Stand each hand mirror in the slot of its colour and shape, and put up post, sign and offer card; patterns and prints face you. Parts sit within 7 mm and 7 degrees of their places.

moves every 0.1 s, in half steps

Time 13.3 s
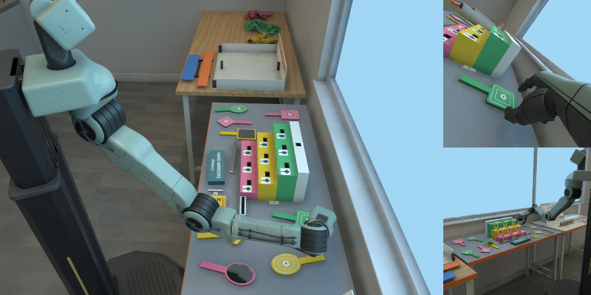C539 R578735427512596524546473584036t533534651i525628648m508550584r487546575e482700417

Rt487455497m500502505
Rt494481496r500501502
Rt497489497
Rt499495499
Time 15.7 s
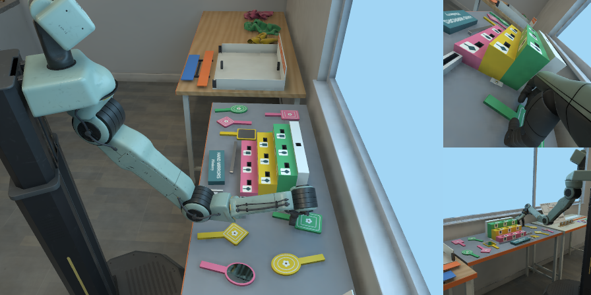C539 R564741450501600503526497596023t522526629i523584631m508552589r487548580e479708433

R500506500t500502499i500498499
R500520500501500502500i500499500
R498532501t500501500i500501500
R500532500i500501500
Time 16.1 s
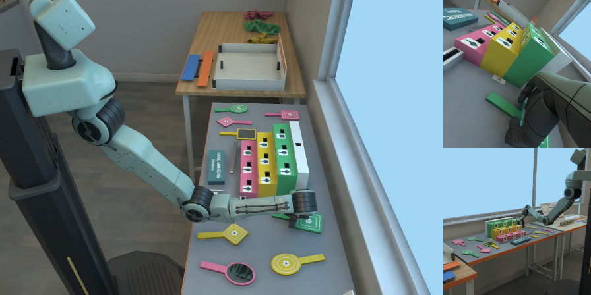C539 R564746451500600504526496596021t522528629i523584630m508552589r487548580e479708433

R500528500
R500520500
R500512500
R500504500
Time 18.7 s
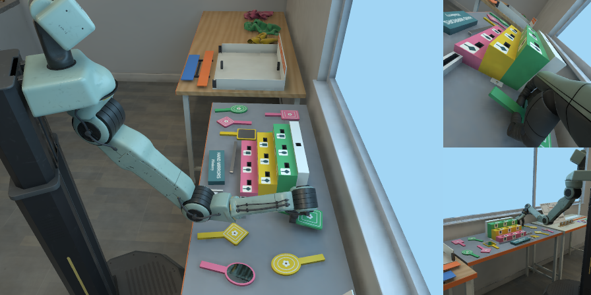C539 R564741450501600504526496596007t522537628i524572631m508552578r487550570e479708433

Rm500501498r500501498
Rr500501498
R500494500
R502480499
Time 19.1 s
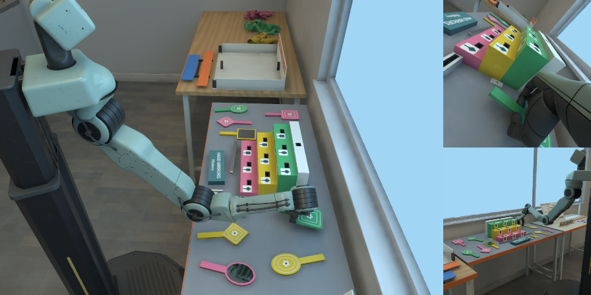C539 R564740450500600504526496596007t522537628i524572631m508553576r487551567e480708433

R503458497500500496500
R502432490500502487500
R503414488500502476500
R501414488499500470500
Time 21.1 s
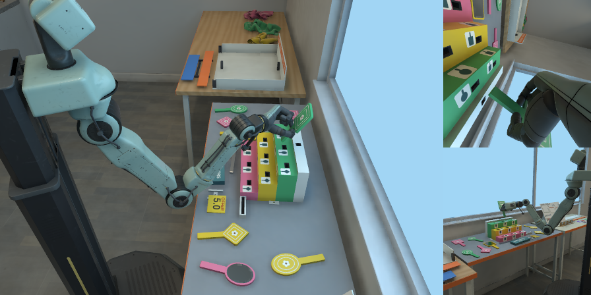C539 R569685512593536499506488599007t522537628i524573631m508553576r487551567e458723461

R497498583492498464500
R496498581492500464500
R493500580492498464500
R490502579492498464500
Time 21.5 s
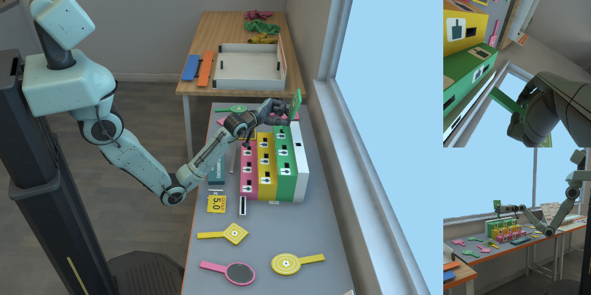C539 R568684530599510498503493600007t522537628i524573631m508553576r487551567e450725467

R490512573492498464500
R492530563492498468500
R493538547494498478500
R498534523497498488500
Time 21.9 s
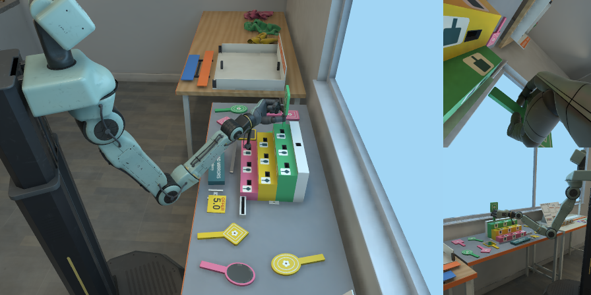C539 R566689542599490499501498600007t522537628i524573631m508553576r487551567e444727469

R501526506
hold
hold
R500500500
hold
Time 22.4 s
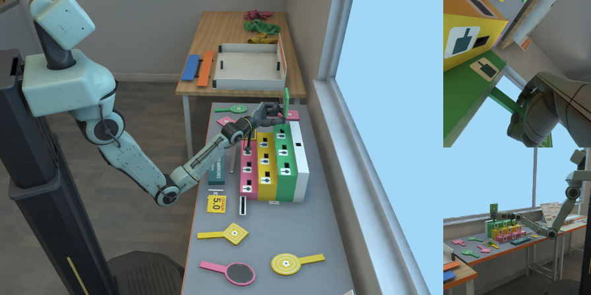C539 R566691543599489499501498600007t522537628i524573631m508553576r487551567e443727468

hold
R498500501500500504500
R499502503501500506500
R499508503
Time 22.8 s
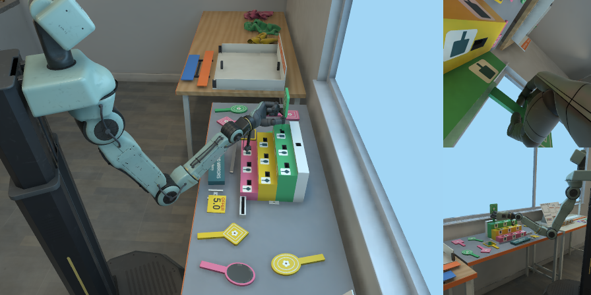C539 R566691543600491499501498600007t522537628i524573631m508553576r487551567e444727469

R498516501
R499520498
R500518500
R500510500
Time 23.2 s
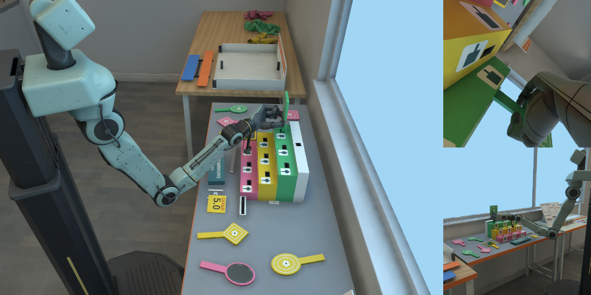C539 R566695543600492499501498600007t522537628i524573631m508553576r487551567e442728468

hold
hold
R499508498499498507500
R499516498500498513500
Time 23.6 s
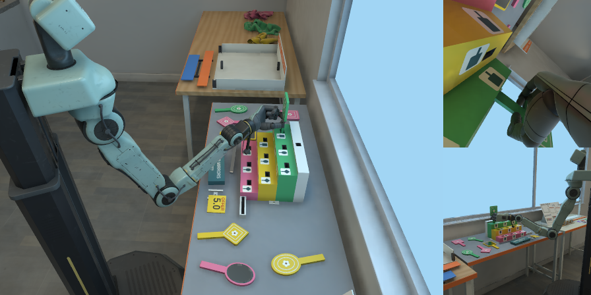C539 R566697543600495500500498600007t522537628i524573631m508553576r487551567e442728468

R500516500501500517500
R500514500502500519500
R500512500502500519500
R502510499500500520500
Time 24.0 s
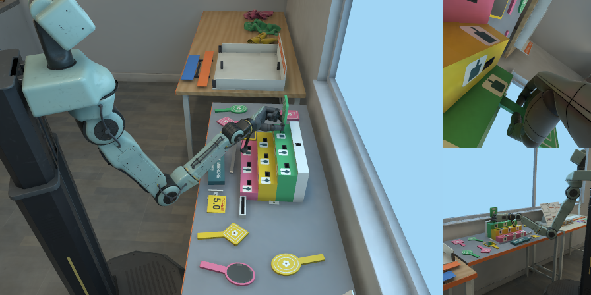C539 R566701543600509500500497600007t522537628i524573631m508553576r487551567e444727468

R502510499500500520500
R500510500502500519500t501507497i502492495r500501500
R498510501502500519500t500503499i500497499r500501500
R500506500501500517500t500499500i499500500r500499500
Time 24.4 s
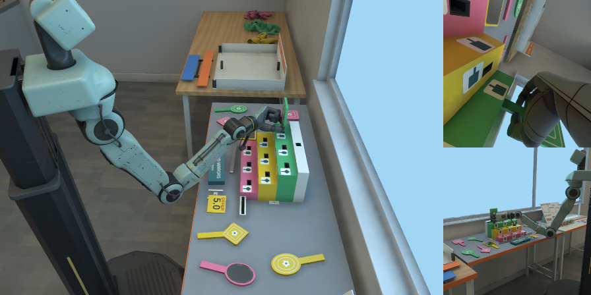C539 R566704543597523500501496600007t522537628i524573631m508553576r487552567e446726470

R500502500501500511500i500501500r500499500
R498500501500500504500i500499500
R491498500i500500499
R485494500t500498500i500502500
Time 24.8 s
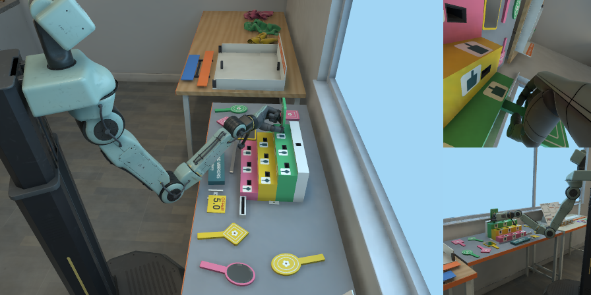C539 R565704543597526500501496600009t522535629i524574631m508553576r487551567e447725470

R476492500t500494500i500507499m500500502r500500502
R474494501t500491500i499510499m500499507r500499506
R485496500t500495500i499507499m500498509r500499506
Rt500499500i499503500m500499509r500499507
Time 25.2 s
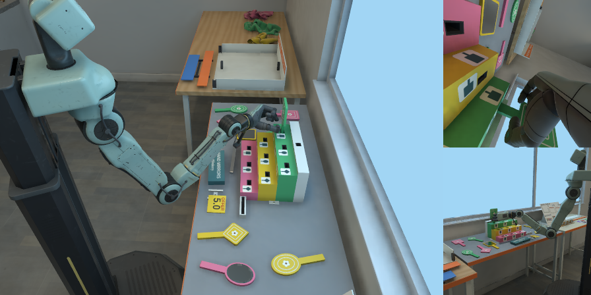C539 R560702543597526500501496600020t522528628i523583630m508552584r487550573e445726470

Rt500502500m500500506r500499506
Rm500501504r500499506
hold
hold
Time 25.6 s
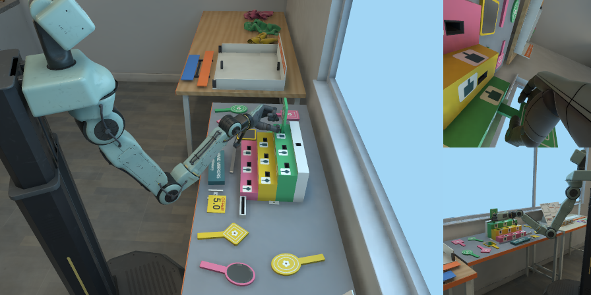C539 R561703543597526500501496600019t522529628i523583630m508552589r487549579e445726470

hold
hold
hold
hold
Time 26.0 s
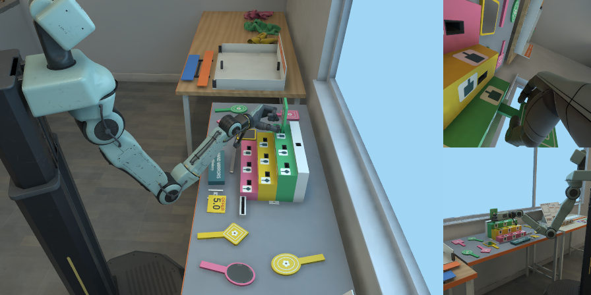C539 R561703543597526500501496600019t522529628i523583630m508552589r487549579e445726470

hold
hold
hold
hold
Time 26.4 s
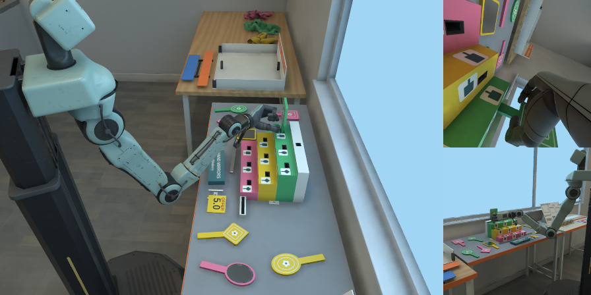C539 R561703543597526500501496600019t522529628i523583630m508552589r487549579e445726470

hold
hold
hold
hold
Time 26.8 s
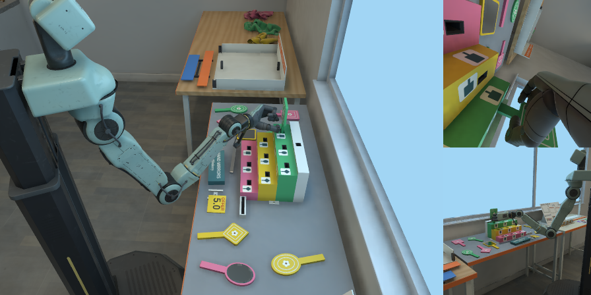C539 R561703543597526500501496600019t522529628i523583630m508552589r487549579e445726470

hold
hold
hold
B499500502
B496500507
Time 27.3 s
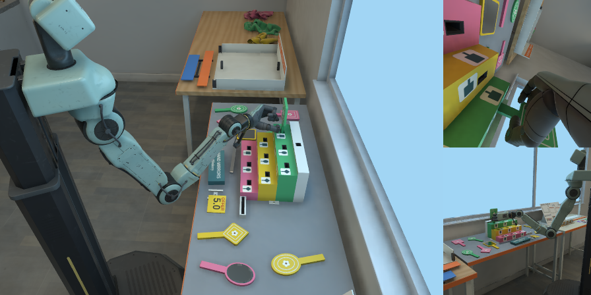C539 R560703543597526500501496600019t522529628i523583630m508552589r487549579e445726470

B491500515
R497498499 B486500523
R496498500 B481499531
R496498502 B476499539
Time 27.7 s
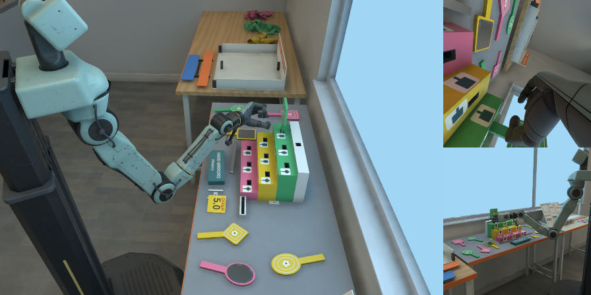C539 R548703552596526507494496600019t522529628i523583630m508552589r487549579e437726471

R496498502 B472499545
B469499550
B466498555
R498500501 B463498560
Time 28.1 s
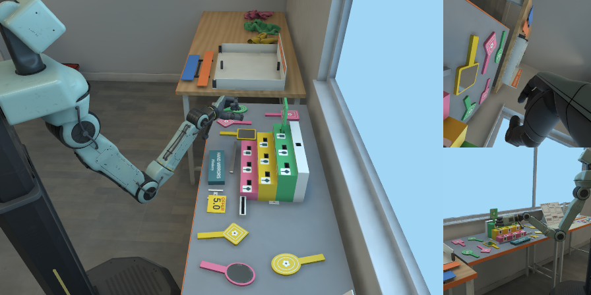C539 R516703568594526522479496598019t522529628i523583630m508552589r487549580e420726471

B462498562
B461498563
B460497565
B460497565
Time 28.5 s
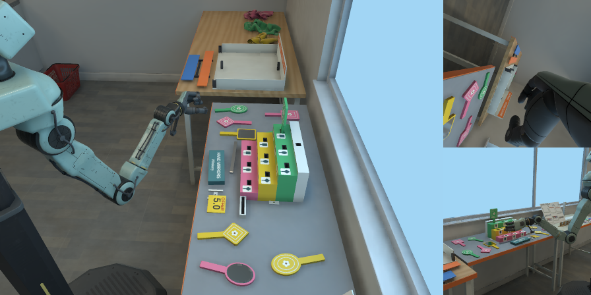C539 R472703582588526540460496592019t522529628i523583630m508552589r487549580e397727468

B461498562
B462498559
B464498558
B467498554
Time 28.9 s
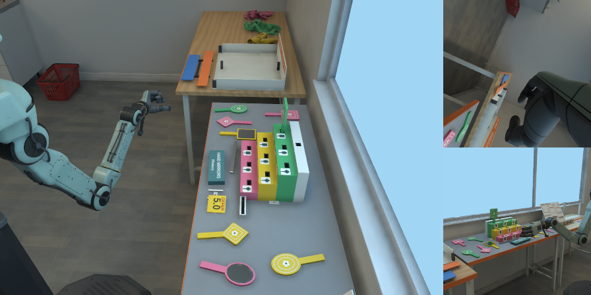C539 R429702586579526556443496582019t522529628i523583630m508552589r487549580e377727460

B470498548
B474499542
R504500500 B478499534
B483499528
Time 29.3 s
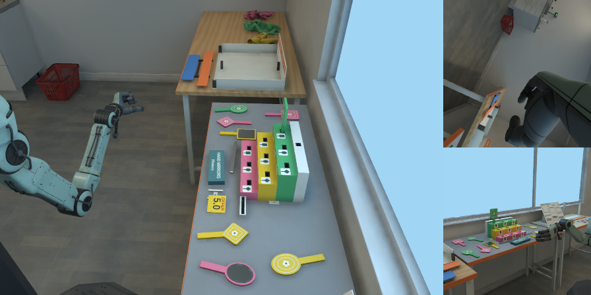C539 R398702585571526566433496574019t522529628i523583630m508552589r487549580e363727452

B488499521
B492499512
R504502500 B497499505
B504499500
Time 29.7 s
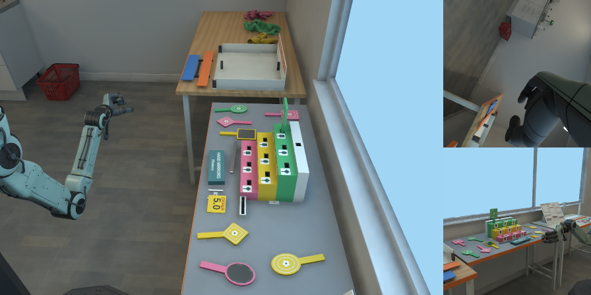C539 R389702583568526568430496571019t522529628i523583630m508552589r487549580e360727450

B511499499
B518499499
B524499499
B530500499
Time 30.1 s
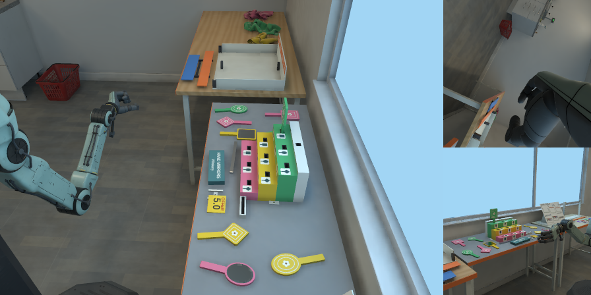C539 R395702589569526567431496572019t522529628i523583630m508552589r487549580e363727456

B536500498
B541500495
B547499493
B551500493
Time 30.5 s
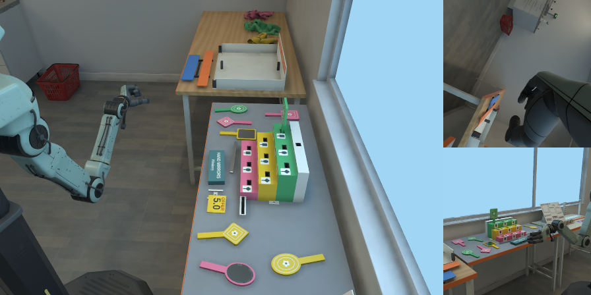C539 R406702604570526566432496574019t522529628i523583630m508552589r487549580e372727472

B554500493
B557500491
B560499489
B562499489
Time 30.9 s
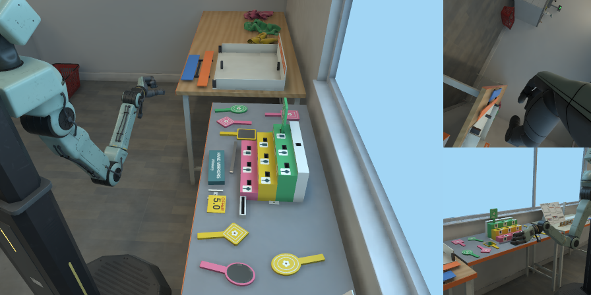C539 R423702626572526564435496576019t522529628i523583630m508552589r487549580e384727495

B563499490
B563500491
B562500491
B561500489
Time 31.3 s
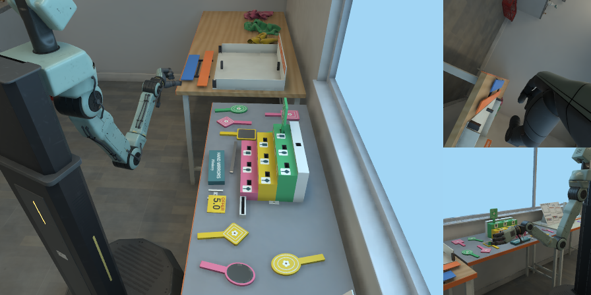C539 R441703649574526562437496578019t522529628i523583630m508552589r487549580e399727519

B559499488
B556499489
B552500492
B549500493
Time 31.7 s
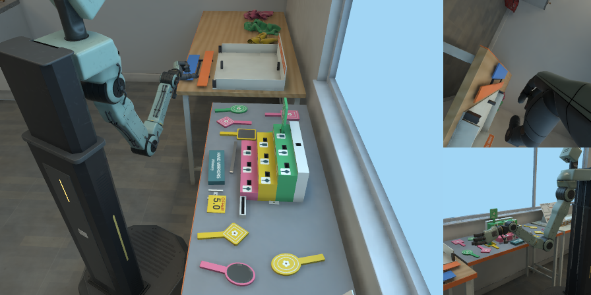C539 R460703669576526559439496579019t522529628i523583630m508552589r487549580e413727540

R497498499 B544500491
B539500492
B532500494
B526500495
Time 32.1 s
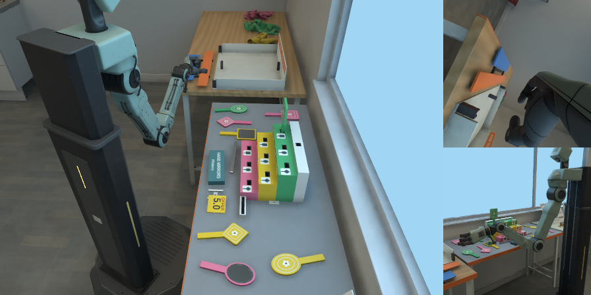C539 R473703683577526558441496581019t522529628i523583630m508552589r487549580e423727555

B520500496
B514500497
B507500498
hold
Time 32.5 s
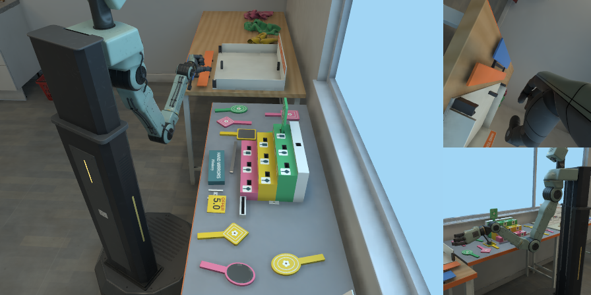C539 R477703688578526557442496581019t522529628i523583630m508552589r487549580e427727561

hold
R503500492498500505500t500499500i500501500 B500500500
R511504486496502511500
R520506476494504520500
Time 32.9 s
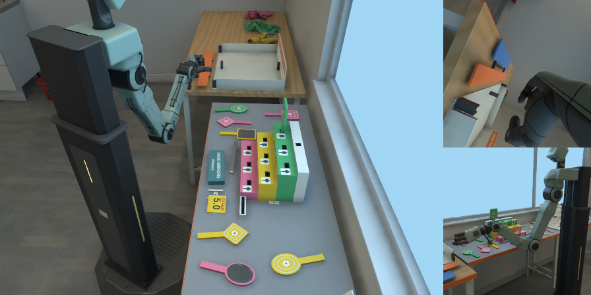C539 R478703686577530556442495582020t522529628i523584630m508552589r487549580e427726560

R525508464491506528500
R528506456490508531500
R529508453488508532500
R527512454486508533500
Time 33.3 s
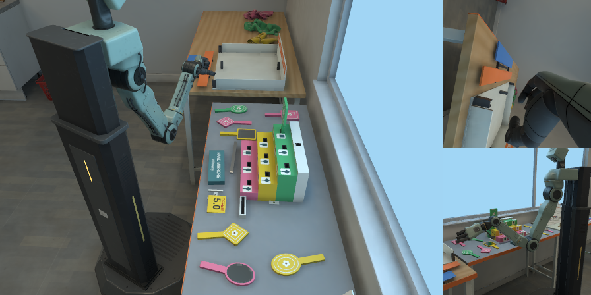C539 R483706677571550550448488585020t522529628i523584630m508552589r487549580e431726560

R526514457486508533500
R525516460486508533500
R527518463486510533500
R529524471486512531500
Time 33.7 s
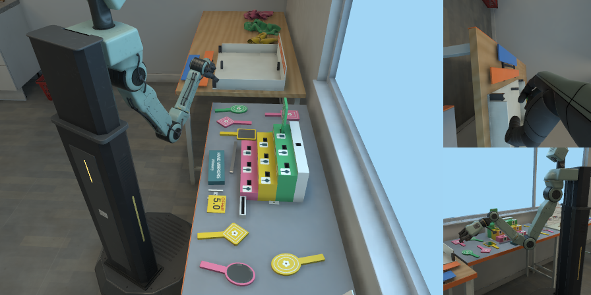C539 R489710667558571540457485589020t522529628i523584630m508552589r487549580e437724561

R527528477486512531500
R526530479486512531500
R527532481487512530500
R528536480487512530500
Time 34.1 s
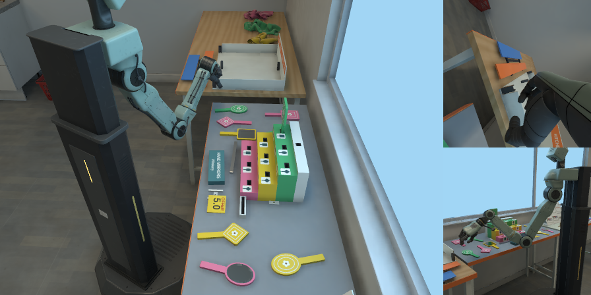C539 R494718661542587527469486594020t522529628i523584630m508552589r487549580e443722563

R527534478486512531500
R525534473486510531500
R521534468486508531500
R521534464486508531500
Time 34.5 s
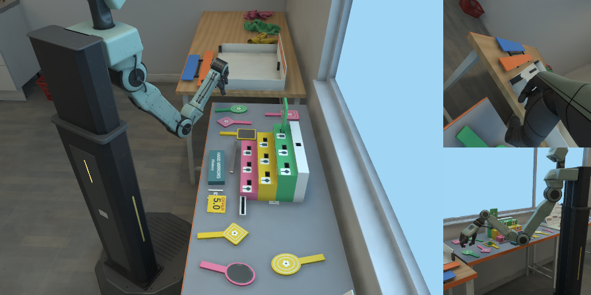C539 R498726655522597514480490597020t522529628i523584630m508552589r487549580e449719564

R519538460486506531500
R514548463488506527500
R510554469492504521500
R505546482495502513500
